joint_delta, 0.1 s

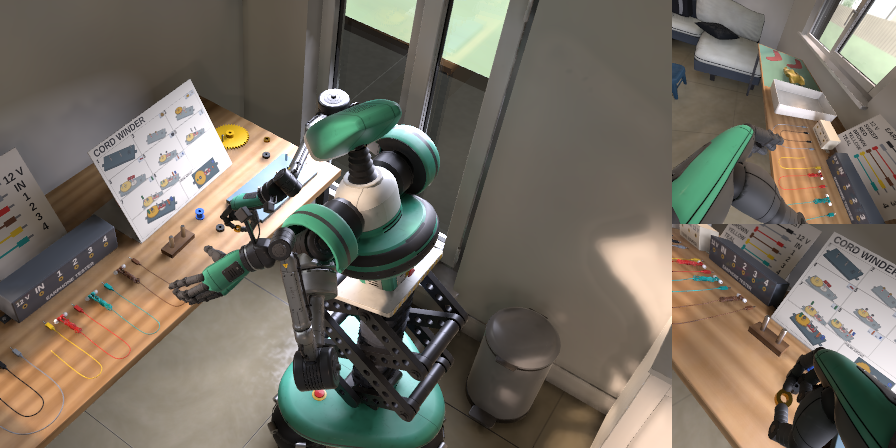R joints 105 16 -95 124 40 -77 98, 406 144 53, 4 24 -97, 93 35 12, 7, tips 18 31 107, 18 62 108, 6 44 65, -10 41 58, -22 41 52. L joints -36 42 133 141 87 -106 104, 221 501 349, 85 -1 -53, 8 -99 15, 96, tips 15 12 123, 21 -106 124, 4 -106 125, -13 -107 122, -28 -104 102. Torso joints 122. Base. Camera -571 1242 1613, 36 -60 -72, -81 -58 8

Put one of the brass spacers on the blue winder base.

R535623504548546559404493t500501498i501495498m500500500r500500500l500500500 L499500500500499500501500 B500500500
